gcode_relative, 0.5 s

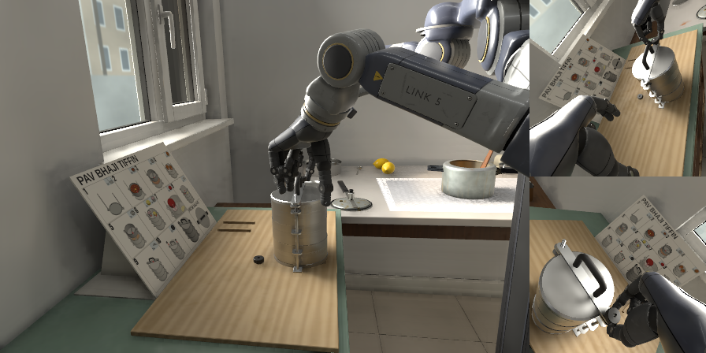R 435 -79 189, 3 1 -100, 91 41 3, 10, tips 12 28 125, 16 62 125, 6 45 70, -10 41 63, -22 41 56. L 401 234 247, 0 0 -100, -71 70 0, 84, tips 15 3 124, 23 -96 125, 7 -97 126, -10 -40 66, -21 -39 60. Base. Camera 354 830 429, 18 -95 -25, -98 -18 -5

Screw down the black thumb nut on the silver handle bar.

T1 G91 G1 X-0.1 Y0.0 Z0.0 A0.0 B0.0 C0.0 S16.7
T1 M100 (thumb) -10.2 -17.5 2.6
T1 M100 (index) 4.8 16.2 3.6
